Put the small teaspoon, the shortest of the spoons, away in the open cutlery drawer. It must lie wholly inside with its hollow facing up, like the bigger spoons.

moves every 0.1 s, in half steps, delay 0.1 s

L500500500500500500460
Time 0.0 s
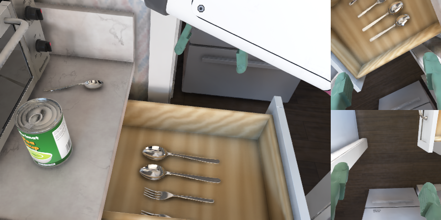C549 R629562373500600500407500537100e651525320 L523588359500600500407500536100e488517310

L496502501500502500460
L489508503500506500460
L474518505498512499460
L459528507498520501460
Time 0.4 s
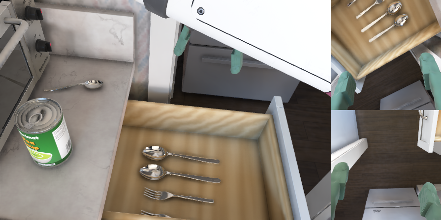C549 R629562373500600500407500537100e651525320 L522588359500600500407500538092e488517309

L442538509498530506460
L425548508497538510465
L414550510496542515500
L412546511496546524500
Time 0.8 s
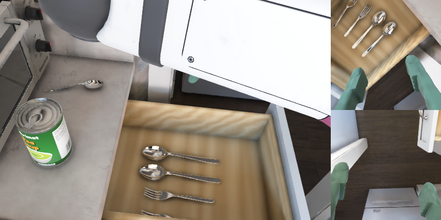C549 R629562373500600500407500537100e651525320 L508598361496600498420498560053e486528307

R502500499 L416538510495546532500
R502500499 L423526508494542536500
L431518504491540539500
L437514501487540540500
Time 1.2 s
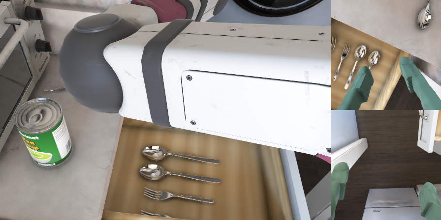C549 R629562373500600500407500537100e651525320 L490606364473596498446487583040e488547305

L443510505486536542500
L445508512486532542500
L444504524484530541500
L440500537482530541500
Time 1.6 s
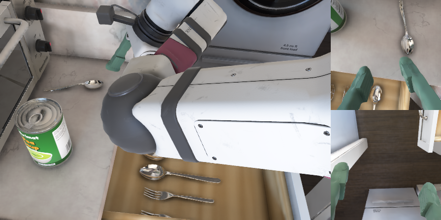C549 R629562373500600500407500537100e651525320 L477608365446584498474485595040e496563305

L445498541480528536500
L455494535479522531500
L470492527485516525500
L483494516491512516500
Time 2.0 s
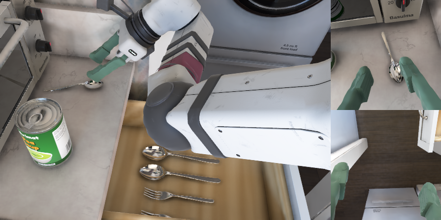C549 R629562373500600500407500537100e651525320 L467608372429570498493496600040e507572312

L492494508495508509500
hold
hold
L500500500
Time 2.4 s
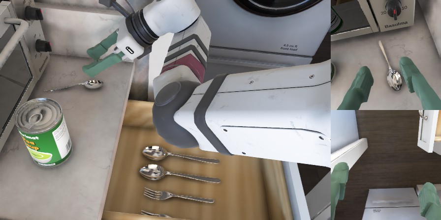C549 R629562373500600500407500537100e651525320 L464607374424565499499500600040e509574314

hold
L494506500
L484514498
L472526496
L458538495500498500500
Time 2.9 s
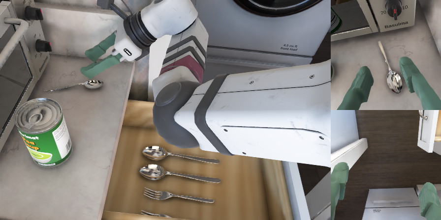C549 R629562373500600500407500537100e651525320 L463608374424564499499500600040e509574314

L452544495
L449546496
L459542497
L476534497
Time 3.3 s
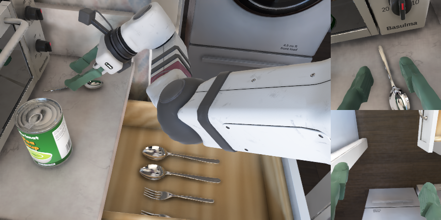C549 R629562373500600500407500537100e651525320 L452618373424564498497500600040e511574317

L490526499
L498520499
L500514500
L500514500499500498460
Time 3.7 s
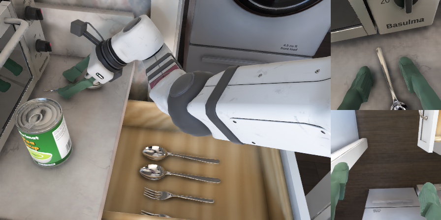C549 R629562373500600500407500537100e651525320 L449623373423564498498500600039e514574320

hold
hold
L500514500
hold
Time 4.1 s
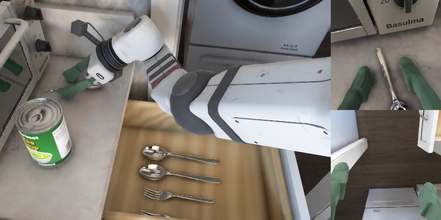C549 R630562373500600500407500537100e651525320 L449623373423564498498500600040e515574320

hold
hold
hold
hold
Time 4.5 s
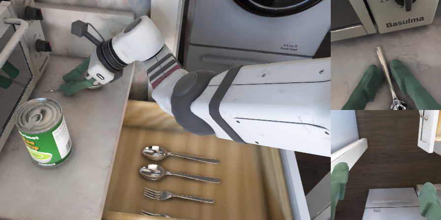C549 R630562373500600500407500537100e651525320 L449624373423564499498500600016e515574320

L498512499
hold
hold
L498504501500500500500
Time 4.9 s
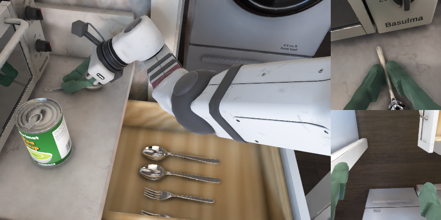C549 R630562373500600500407500537100e651525320 L449624373423564498498500600005e515574320

hold
hold
L498504501
hold
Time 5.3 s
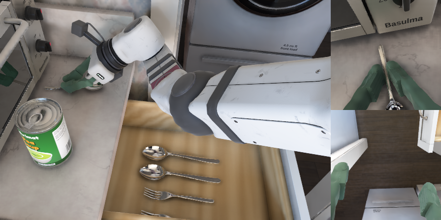C549 R629562373500600500407500537100e651525320 L449624373423564499498500600004e515574320

L498498501
L498486501
L506466500500502500500
L524446496
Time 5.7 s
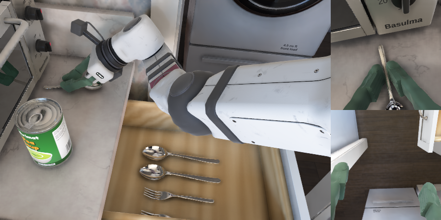C549 R629562373500600500407500537100e651525320 L449623373423564499498500600004e514574319

L552446492500504500500
L582464488500506500500
L601484487500506500500
L609496489500506500500
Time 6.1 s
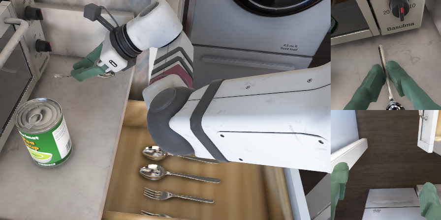C549 R629562373500600500407500537100e651525320 L457613373423564501501499600004e508575311

L611504489500506500500
L609514489500508500500
L605522488502510501500
L601532487502514501500
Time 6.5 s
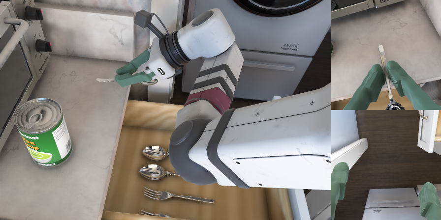C549 R629562373500600500407500537100e651525320 L483614370423564507508499600004e517585306

L595544487502516501500
L588554489502518501500
L577560492502520501500
L569560492502520501500
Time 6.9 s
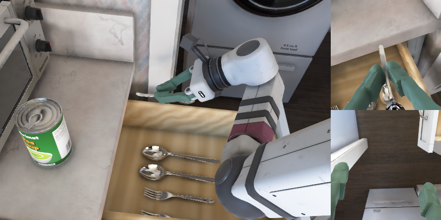C549 R629562373500600500407500537100e651525320 L504623367424563517519497598004e535595299

L554550492502516501500
L537534496502510499500
L519520497502506499500
L507508498
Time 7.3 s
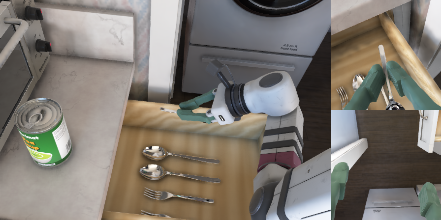C549 R629562373500600500407500537100e651525320 L516633366426562526531496595004e545598292

hold
L500500500
hold
L500504500
L499514502499502498500
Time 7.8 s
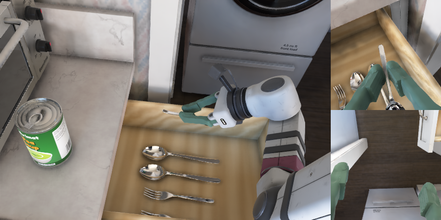C549 R629562373500600500407500537100e651525320 L517634365427562528532496595004e546598291

L496532505495502495500
L493554509494504492500
L495570511492504490500
L495578511491506489500
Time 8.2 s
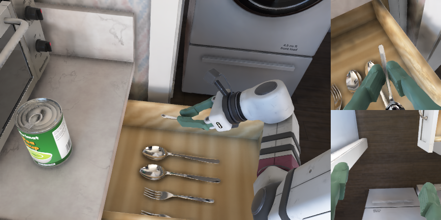C549 R629562373500600500407500537100e651525320 L516641367429565527533497594004e546598293

L495574511492506490500
L495564509496504491500
L496556505497502495500
L498548506
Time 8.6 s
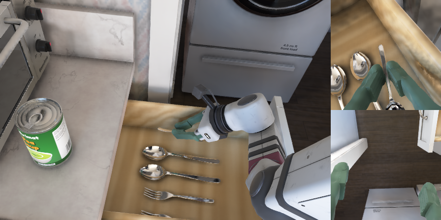C549 R629562373500600500407500537100e651525320 L515658369434571525536500593004e546597299

L499538504
L499530502
L499524502
L500516500
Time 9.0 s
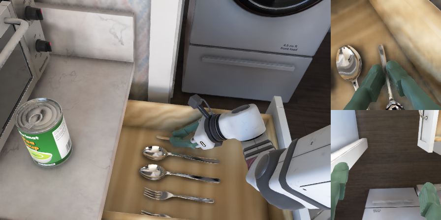C549 R629562373500600500407500537100e651525320 L514666370435572525536501593004e549595305

L501512498
hold
L501510498499500498500
hold
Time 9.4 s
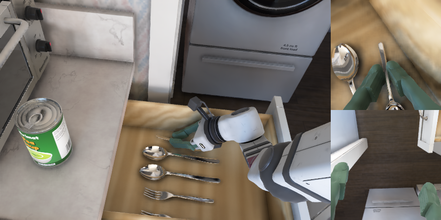C549 R630562373500600501407500537100e651525320 L514668370435571526536500593004e550595307

hold
L499510498499500498512
hold
hold
hold
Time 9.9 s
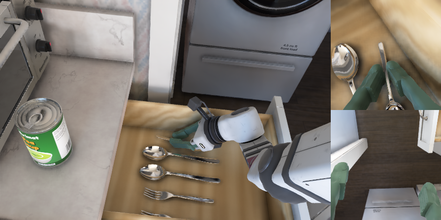C549 R629562373500600500407500537100e651525320 L514668370435572526536500593004e549595307

hold
hold
hold
L494512490
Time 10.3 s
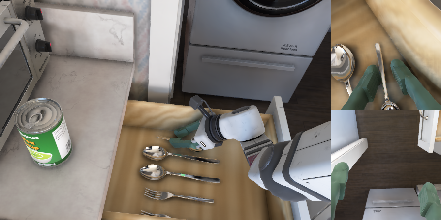C549 R630562373500600500407500537100e651525320 L515668371435572526537499593017e550595308

L493506488
L493494488
L494474492
L499444498
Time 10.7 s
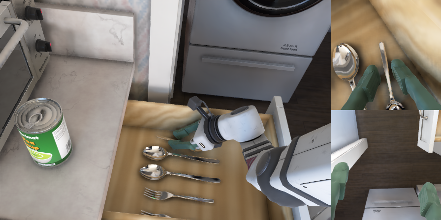C549 R629562373500600500407500536100e651525320 L514667370436572525536500593018e549595306

L505422495
L511406491
L512398487499500502540
R500500500 L511398484499500502540
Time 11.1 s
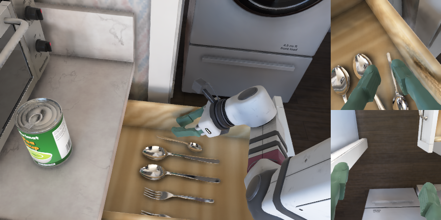C549 R629562373500600500407500536100e651525320 L516649369436573525537500593018e544597297

L511400484499498502540
L510406486499498502540
L510422488499498502540
L507448491499498502540
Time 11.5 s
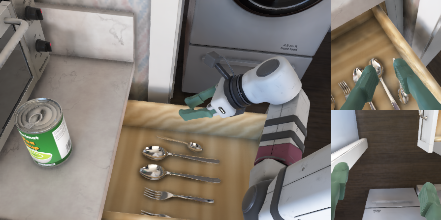C549 R629562373500600500407500537100e651525320 L518628365436572526537500593028e542598293

L503470497499500502540
L501488498500500500540
L500498500500500500540
R500500500 L500500500500500500540
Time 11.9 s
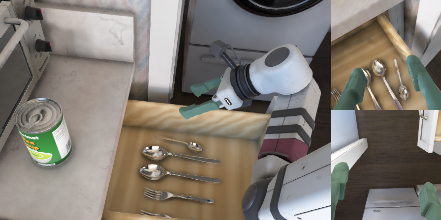C549 R629562373500600500407500537100e651525320 L519623365436572526537500593064e542598294

L500500500500500500532
hold
hold
hold
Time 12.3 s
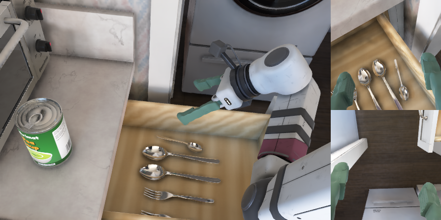C549 R629562373500600500407500537100e651525320 L519623365436572526537500593099e542598294

hold
hold
hold
hold
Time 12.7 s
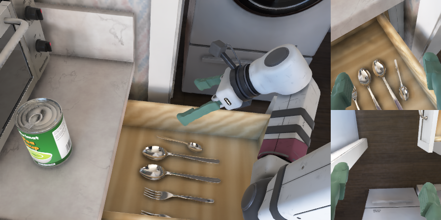C549 R629562373500600500407500537100e651525320 L519623365436572526537500593100e542598294

hold
hold
hold
hold
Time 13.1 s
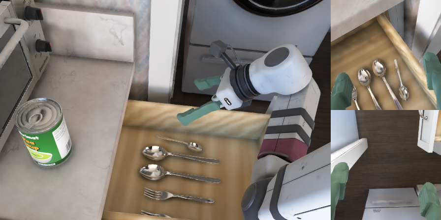C549 R629562373500600500407500537100e651525320 L519623365436572526537500593100e542598294

done
